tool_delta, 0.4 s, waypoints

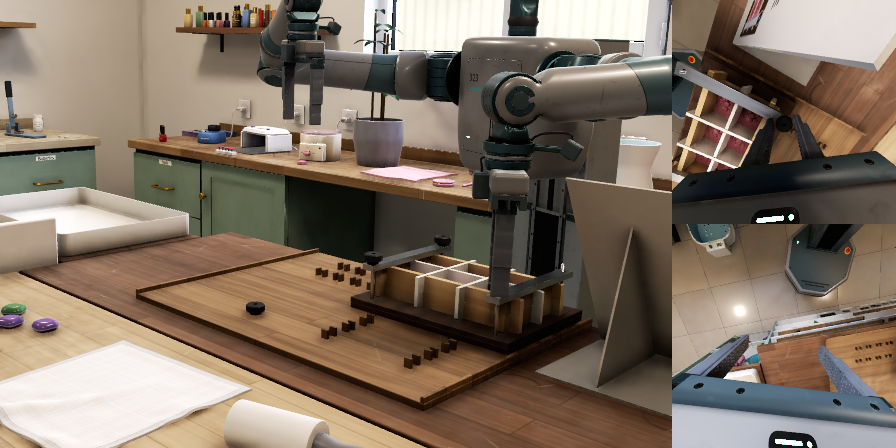R -73 151 1836, 0 100 0, 46 0 -89, 128. L 238 319 1116, 0 100 0, -12 0 -99, 36. Base. Camera 425, 1 21 98, 100 -3 0

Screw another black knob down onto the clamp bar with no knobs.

R500500500500500500500 L500500500500500499500
